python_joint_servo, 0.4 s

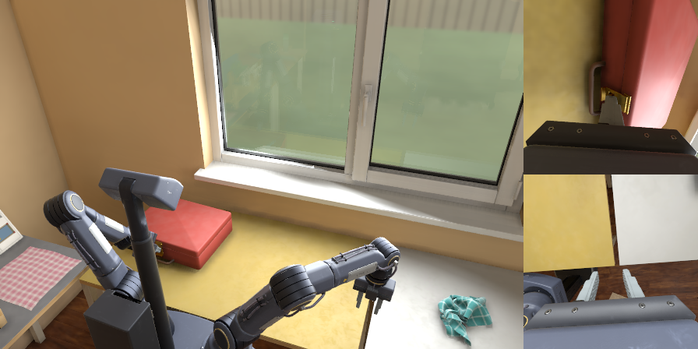R joints -65 -15 -99 84 -26 85 -36, 278 -541 203, 0 10 -100, 1 -100 -10, 44. L joints -77 -7 -105 140 4 -5 47, 379 325 70, 64 -2 -77, 77 -3 64, 0. Torso joints 419. Base. Camera -674 -630 1245, 78 35 -52, 39 -92 -3
right.servo_j([-1.135, -0.255, -1.736, 1.468, -0.455, 1.482, -0.624])
right.gripper.move(0.044)
left.servo_j([-1.347, -0.122, -1.825, 2.443, 0.064, -0.081, 0.813])
left.gripper.move(0.000)
torso.move(0.419)
base.move(0.000, 0.000, 0.000)

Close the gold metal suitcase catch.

right.servo_j([-1.136, -0.255, -1.737, 1.468, -0.456, 1.482, -0.624])
left.servo_j([-1.380, -0.120, -1.853, 2.436, 0.071, -0.078, 0.810])
